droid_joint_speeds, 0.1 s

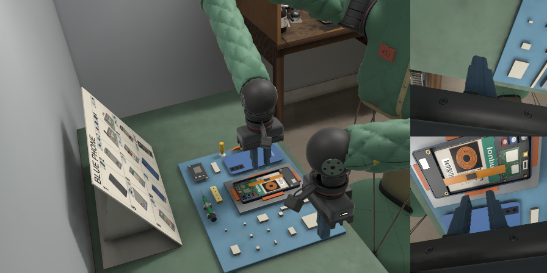R joints 119 21 -120 105 -67 66 -3, 722 23 73, 0 0 -100, 96 -27 0, 23. L joints 122 49 -122 100 108 -79 28, 800 322 128, 0 0 -100, -26 -96 0, 0. Torso joints 539. Camera 1265 716 829, -39 -70 -60, -83 55 -10

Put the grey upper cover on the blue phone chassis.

[-0.01, 0.16, -0.12, -0.22, 0.06, 0.04, -0.43, 0.68, 0.00, 0.01, 0.00, 0.01, -0.01, 0.01, 0.00, 1.00, 0.006]
